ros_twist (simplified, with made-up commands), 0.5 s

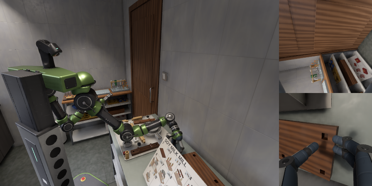R 348 -758 83, -33 -22 -92, 54 75 -37, 27, tips 0 -23 145, 12 22 147, -12 22 147. L 598 57 182, 90 -28 -33, -30 14 -94, 126, tips 0 103 127, 12 -102 129, -12 -102 129. Base. Camera -407 -867 805, 82 45 -36, 48 -88 -1

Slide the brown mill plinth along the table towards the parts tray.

right_twist: {linear: {x: 0.118, y: -0.125, z: 0.089}, angular: {x: -0.25, y: -0.38, z: -0.15}}
right_gripper: {position: 0.027}
right_thumb: {thumb_x: 0.000, thumb_y: 0.000, thumb_z: 0.000}
right_index: {index_x: 0.000, index_y: 0.000, index_z: 0.000}
right_middle: {middle_x: 0.000, middle_y: 0.000, middle_z: 0.000}
left_twist: {linear: {x: 0.000, y: 0.000, z: 0.000}, angular: {x: 0.00, y: 0.00, z: 0.00}}
left_gripper: {position: 0.126}
left_thumb: {thumb_x: 0.000, thumb_y: 0.000, thumb_z: 0.000}
left_index: {index_x: 0.000, index_y: 0.000, index_z: 0.000}
left_middle: {middle_x: 0.000, middle_y: 0.000, middle_z: 0.000}
cmd_vel: {linear: {x: 0.000, y: 0.000}, angular: {z: 0.000}}
